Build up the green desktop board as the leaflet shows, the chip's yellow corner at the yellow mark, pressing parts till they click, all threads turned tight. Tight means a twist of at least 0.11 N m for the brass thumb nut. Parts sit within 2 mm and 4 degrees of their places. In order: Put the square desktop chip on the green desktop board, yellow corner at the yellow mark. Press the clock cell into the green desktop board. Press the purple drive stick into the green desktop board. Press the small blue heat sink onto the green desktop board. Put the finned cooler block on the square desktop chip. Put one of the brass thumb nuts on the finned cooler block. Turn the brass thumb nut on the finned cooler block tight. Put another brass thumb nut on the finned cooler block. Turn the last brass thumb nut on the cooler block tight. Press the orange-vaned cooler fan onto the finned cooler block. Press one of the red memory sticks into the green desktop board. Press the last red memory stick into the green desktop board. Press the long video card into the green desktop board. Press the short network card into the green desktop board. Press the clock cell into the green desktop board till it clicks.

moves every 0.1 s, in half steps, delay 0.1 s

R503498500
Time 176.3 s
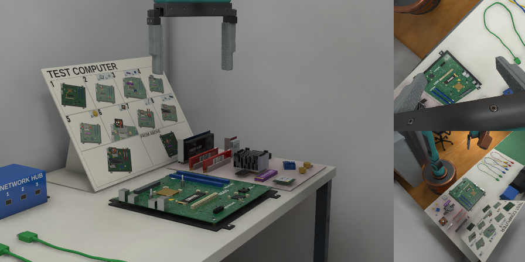C512 R501523460500600500411500454110

R509502508502498501500
R518512520505496504500
R532524539511492506500
R547538559516490508500
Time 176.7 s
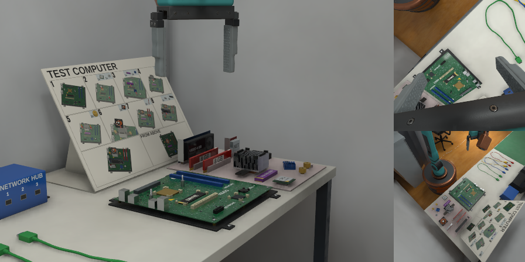C512 R502525462499600501412500453110

R557548575520488511500
R564556583521486512460
R567558589523484513460
R567558589523484513460
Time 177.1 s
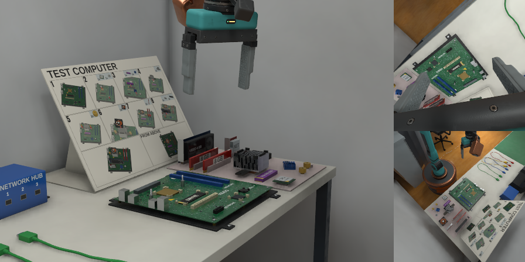C512 R512534476492599512416500446089

R567558589521484515478
R567558589521484515500
R566560590522484518500
R565558587522484518500
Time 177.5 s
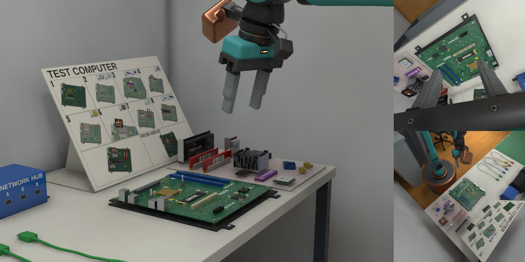C512 R523545492481596523422500437056

R565558587522484518500
R565558587520484517500
R564560589520484517500
R563560588519484518500
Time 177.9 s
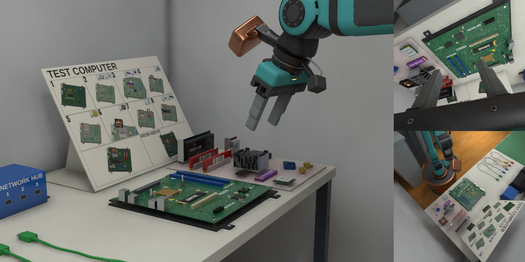C512 R535556508468589531429499430056

R564558586519486518500
R564558586519486518500
R564560586518486520500
R564560586518484520500
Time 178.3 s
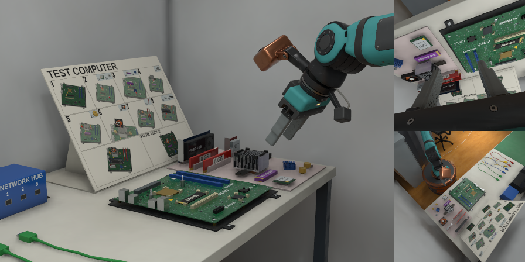C512 R545567524455581537436499423056

R560558578516486518500
R552550569514488517500
R541540551510492513500
R528528536506494508500
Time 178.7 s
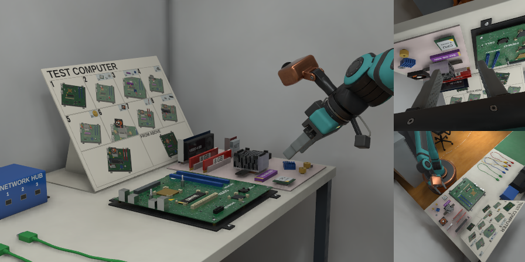C512 R555577538442572539444499417056

R516516518
hold
R503500500
hold
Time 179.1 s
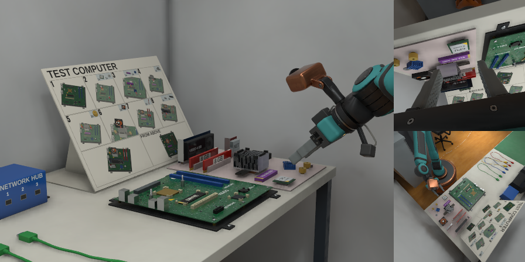C512 R558580541440570539445500416056

R500498497502500501500
hold
hold
R498500499
R489508504
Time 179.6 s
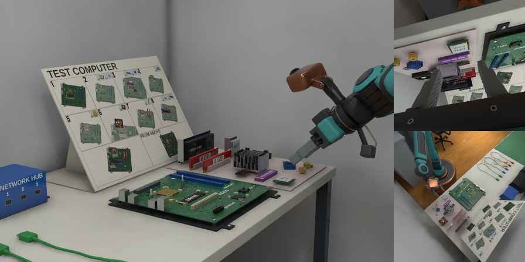C512 R558580541440569539445500416056

R475518511
R463530516
R459538518
R469536513
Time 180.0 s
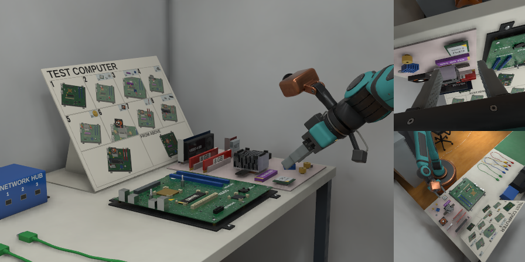C512 R553584544440569539445500416056

R481528508
R493522502
R497520500
R501518498
